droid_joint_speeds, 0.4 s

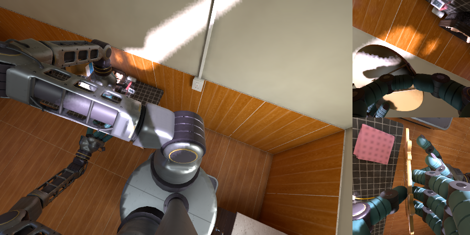R joints -20 71 -72 112 -100 -70 -12, 552 -323 385, 3 40 -92, -24 89 38, 1, tips 0 -22 231, 37 8 233, 0 8 234, -37 8 234. L joints 21 102 15 74 64 56 125, 596 -268 253, 6 -100 -3, 89 7 -45, 0, tips 0 18 207, 37 -145 221, 0 -9 210, -37 -145 221. Torso joints 205. Camera 1 -55 1362, 14 -34 -93, -92 -39 0

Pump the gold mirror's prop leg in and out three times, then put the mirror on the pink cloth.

[0.00, 0.00, 0.00, 0.00, 0.00, 0.00, 0.00, 1.00, 0.000, 0.000, 0.000, 0.000, 0.000, 0.000, 0.000, 0.000, 0.000, 0.000, 0.000, 0.000, 0.19, -0.32, -0.03, 0.51, 0.01, -0.05, -0.19, 1.00, 0.000, 0.000, 0.000, 0.000, 0.000, 0.000, 0.000, 0.000, 0.000, 0.000, 0.000, 0.000, 0.000]
